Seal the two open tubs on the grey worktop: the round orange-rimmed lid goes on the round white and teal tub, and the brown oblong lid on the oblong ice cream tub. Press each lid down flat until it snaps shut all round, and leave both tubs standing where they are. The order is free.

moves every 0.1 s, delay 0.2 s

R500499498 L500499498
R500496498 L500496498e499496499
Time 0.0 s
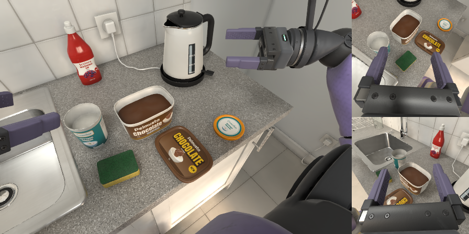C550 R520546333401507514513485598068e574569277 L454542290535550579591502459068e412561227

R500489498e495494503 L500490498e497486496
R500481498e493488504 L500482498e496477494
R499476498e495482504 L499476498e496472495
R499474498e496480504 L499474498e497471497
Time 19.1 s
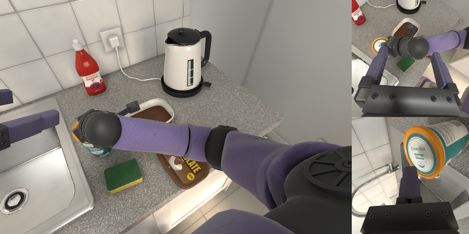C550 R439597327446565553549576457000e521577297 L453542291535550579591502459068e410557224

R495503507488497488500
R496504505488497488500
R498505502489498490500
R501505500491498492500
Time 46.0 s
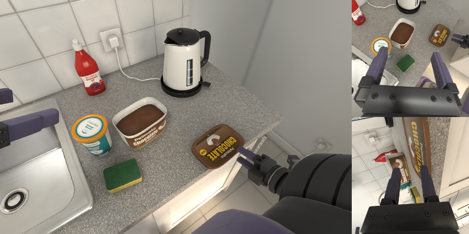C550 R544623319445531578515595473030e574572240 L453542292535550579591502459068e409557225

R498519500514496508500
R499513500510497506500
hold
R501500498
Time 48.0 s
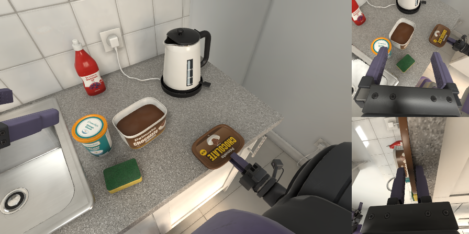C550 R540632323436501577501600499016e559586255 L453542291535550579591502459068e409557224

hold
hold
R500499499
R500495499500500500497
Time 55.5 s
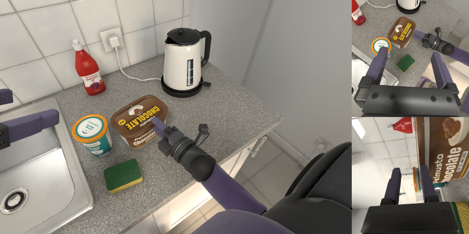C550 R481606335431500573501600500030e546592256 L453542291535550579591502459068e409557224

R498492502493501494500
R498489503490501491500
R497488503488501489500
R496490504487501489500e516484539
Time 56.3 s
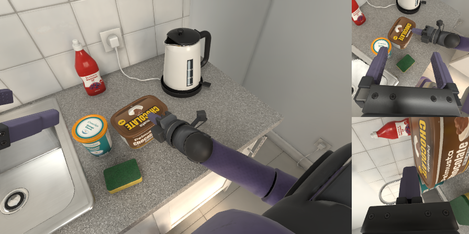C550 R478601338436532570521595475000e557585275 L453542291535550579591502459068e409557224

R491503510486501488500
R491503509486501488500
R490502509487501488500
R490502509487501489500
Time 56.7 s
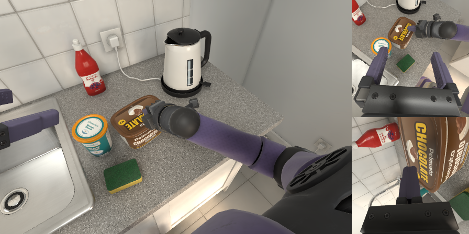C550 R474602342445557562536582457000e551580289 L453542291535550579591502459068e409557224

R491502508487501489500
R492503507487501488500
R493504506487501489500
R496504503489501491500
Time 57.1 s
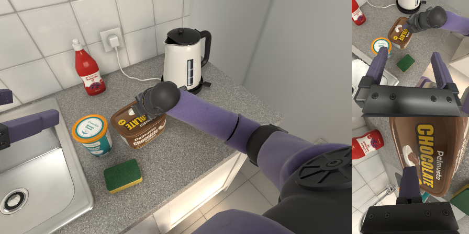C550 R470603346458576549549564441000e540576298 L453542291535550579591502459068e410557224

R499506499491501492500
R501507498
R501508499499500499500
R501508499
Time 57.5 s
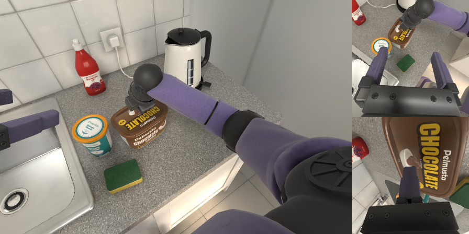C550 R468606348471589535556545431000e530572302 L453542291535550579591502459068e410557224

R501507499
hold
hold
hold
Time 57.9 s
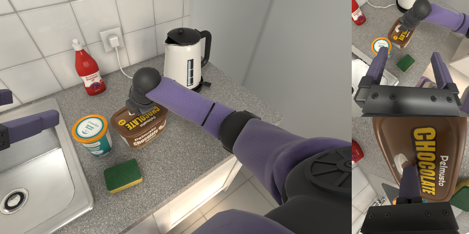C550 R468609348472590534557544431000e529573302 L453542291535550579591502459068e410557224

R501504499
R501507499
R501509499
R501510499
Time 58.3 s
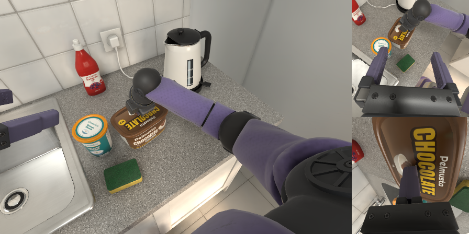C550 R468609348472590535557545431000e529573302 L453542291535550579591502459068e409557224

R501511499
R501511499
R501511499
R501510499
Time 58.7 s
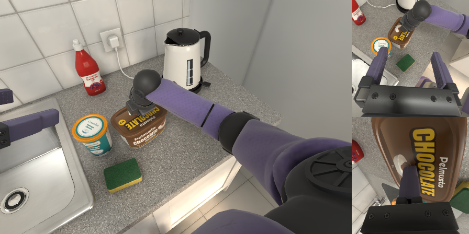C550 R467610349472589535557545431000e528573303 L453542292535550579591502459068e409557225

R501505499
R501499499
R501499499
hold
R501500498 L502499497
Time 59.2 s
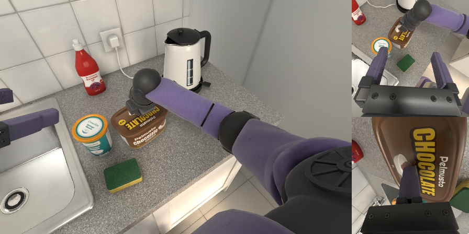C550 R468610349472590534557544431000e528573302 L453542292535550579591502459068e409557225

hold
R501499498500500500540
R501492498500500500540
R502483497500500500540
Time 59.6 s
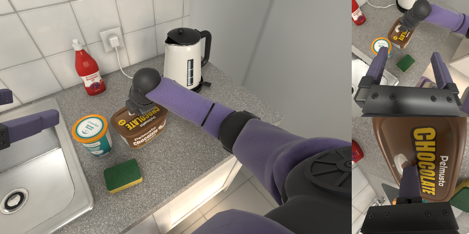C550 R468609348472590534557544431000e529573302 L453542291535550579591502459068e410557224

R505475492502500502540
R509471486504500503540
R515469478506500504535
R519470472508500505500
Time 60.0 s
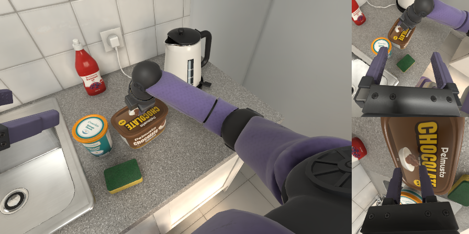C550 R469603347471589535556545431033e531572302 L453542291535550579591502459068e410557224

R518475473507500505500
R514481478506500504500
R508489487
hold
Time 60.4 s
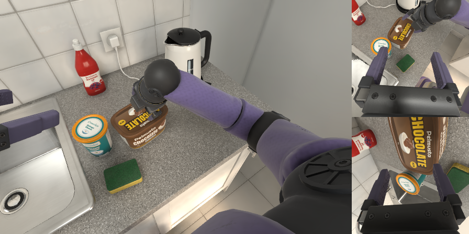C550 R476590337465583544553556436068e542572301 L453542291535550579591502459068e409557224

hold
hold
hold
hold
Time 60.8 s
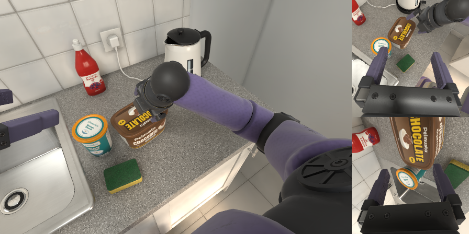C550 R477588334464581546552559438068e545572300 L453542291535550579591502459068e410557224

hold
hold
hold
hold
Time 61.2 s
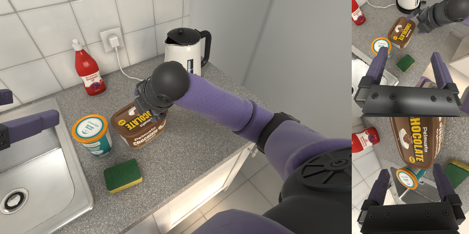C550 R478588334464581546552559438068e545572300 L453542291535550579591502459068e409557224

hold
hold
hold
hold
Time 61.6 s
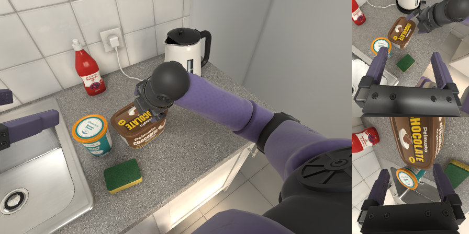C550 R477588334464581546552559438068e545572300 L453542291535550579591502459068e410557224

hold
hold
hold
hold
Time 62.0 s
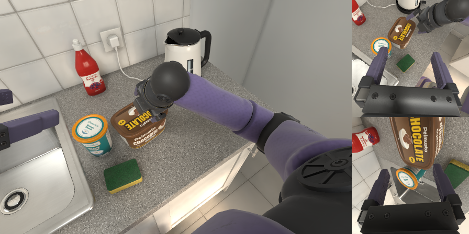C550 R477588334464581546552559438068e545572300 L453542291535550579591502459068e410557224

done
